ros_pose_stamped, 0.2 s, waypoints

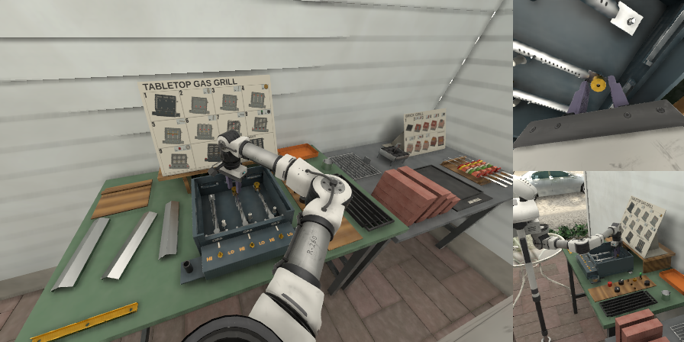R 786 -108 933, 0 0 -100, 79 61 0, 36. Base. Head -19 38. Camera 252 -28 1441, 75 -25 -62, -32 -95 0
pose: {position: {x: 0.7858, y: -0.1078, z: 0.9333}, orientation: {x: 0.439, y: 0.898, z: 0.001, w: 0.000}}
gripper: {position: 0.0356}
base: {forward: 0.0000, left: 0.0000, turn_left: 0.000}
head: {pan: -0.325, tilt: 0.664}

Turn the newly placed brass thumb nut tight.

pose: {position: {x: 0.7858, y: -0.1078, z: 0.9333}, orientation: {x: 0.375, y: 0.927, z: 0.001, w: 0.000}}
gripper: {position: 0.0000}
base: {forward: 0.0001, left: 0.0001, turn_left: 0.000}
